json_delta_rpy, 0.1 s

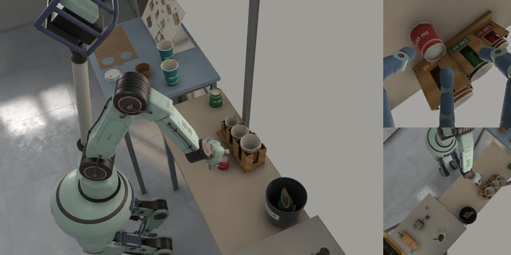R 435 56 108, 44 44 -78, 50 61 62, 63, tips 0 -57 146, 49 28 147, 5 -3 135. Base. Camera 249 -868 1437, 5 63 -77, 99 -15 -6

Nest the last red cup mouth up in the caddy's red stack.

{"arm": {"position": {"x": -0.2, "y": -0.2, "z": -8.5}, "rotation": {"roll": 1.0, "pitch": -0.2, "yaw": 0.9}}}
